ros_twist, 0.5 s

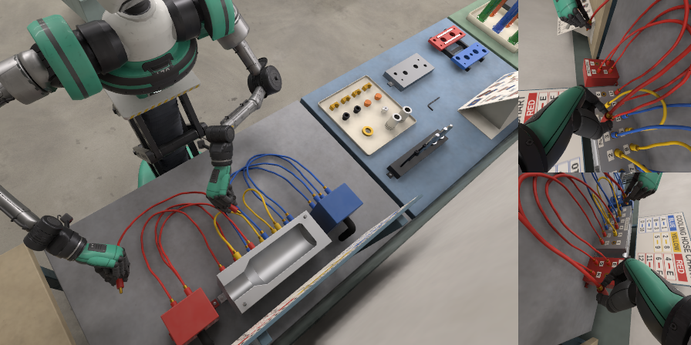R 481 -382 162, 62 -21 -76, 31 95 -1, 4, tips 15 33 124, 15 60 126, 7 45 63, -10 43 56, -22 41 51. L 483 -24 172, 63 21 -75, -32 95 0, 4, tips 15 -34 124, 15 -61 126, 6 -45 62, -10 -43 56, -22 -42 51. Base. Camera 752 -238 1068, -31 35 -89, 60 79 10

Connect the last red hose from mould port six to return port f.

right_twist: {linear: {x: 0.085, y: 0.098, z: -0.023}, angular: {x: 0.00, y: 0.00, z: 0.36}}
right_gripper: {position: 0.000}
right_thumb: {thumb_x: 0.000, thumb_y: 0.003, thumb_z: 0.000}
right_index: {index_x: 0.000, index_y: -0.004, index_z: -0.002}
right_middle: {middle_x: 0.000, middle_y: 0.000, middle_z: 0.000}
right_ring: {ring_x: 0.000, ring_y: 0.000, ring_z: 0.000}
right_little: {little_x: 0.000, little_y: 0.000, little_z: 0.000}
left_twist: {linear: {x: 0.086, y: -0.143, z: -0.022}, angular: {x: -0.01, y: 0.01, z: -0.38}}
left_gripper: {position: 0.000}
left_thumb: {thumb_x: 0.000, thumb_y: 0.000, thumb_z: 0.000}
left_index: {index_x: 0.000, index_y: 0.000, index_z: 0.000}
left_middle: {middle_x: 0.000, middle_y: 0.000, middle_z: 0.000}
left_ring: {ring_x: 0.000, ring_y: 0.000, ring_z: 0.000}
left_little: {little_x: 0.000, little_y: 0.000, little_z: 0.000}
cmd_vel: {linear: {x: 0.000, y: 0.000}, angular: {z: 0.000}}
